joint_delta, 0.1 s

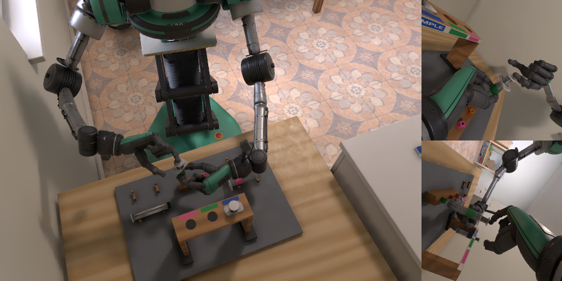R joints 49 40 -32 89 118 -59 -143, 600 -88 199, 75 61 -25, -63 78 1, 26, tips 13 19 124, 21 75 125, 6 45 63, -10 43 56, -21 38 54. L joints 56 7 -29 46 110 -69 -5, 588 -54 121, -52 -84 -14, -85 53 -2, 7, tips 16 -33 124, 15 -67 125, 6 -44 66, -10 -41 59, -20 -38 54. Torso joints 230. Base. Camera 1027 -22 1000, -52 6 -85, 17 98 -3

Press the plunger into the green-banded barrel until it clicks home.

R497500494491507502485501t500500500i500500500m500500500r500500500l501501499 L501499500496500499497493t502483494i502517495m500500500r500500500l501500500 B500500500
